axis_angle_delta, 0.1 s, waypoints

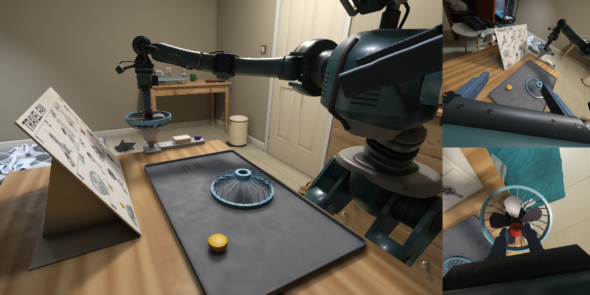R 572 -463 173, -1 0 -100, -12 -99 0, 35. L 412 286 348, 51 -74 -44, -79 -60 9, 110. Base. Camera 632 473 362, -33 -87 -36, -94 35 2

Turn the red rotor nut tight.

right position: 0.0 0.0 0.0; rotation: 0.01 -0.01 1.00 27.5; gripper: 3.6
left position: 0.0 0.0 0.0; rotation: -0.45 0.89 -0.10 0.5
base: 0.0 0.0 0.0
